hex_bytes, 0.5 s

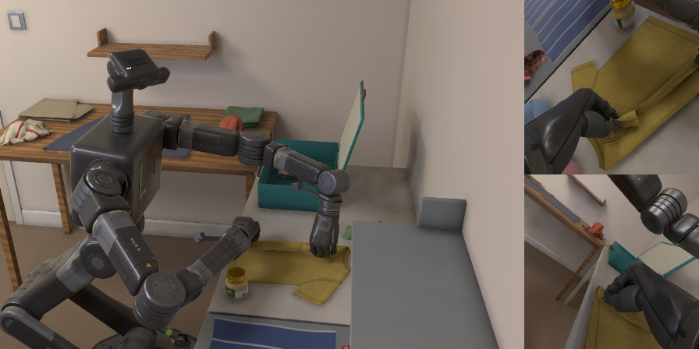R -64 924 1440, 7 86 50, 13 -50 85, 0, tips 15 42 125, 22 52 126, 3 48 126, -13 47 122, -27 49 109. L 160 920 1380, 6 91 40, 31 -40 86, 0, tips 16 -41 125, 22 -54 126, 3 -48 126, -12 -47 122, -27 -49 109. Base. Camera 951, 0 44 90, 100 0 0

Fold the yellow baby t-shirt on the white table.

8027D27F4800800800FFF8008008008008008008008008008008008008008008007F07BD7F6800800800FE7800800800800800800800800800800800800800800800800800800
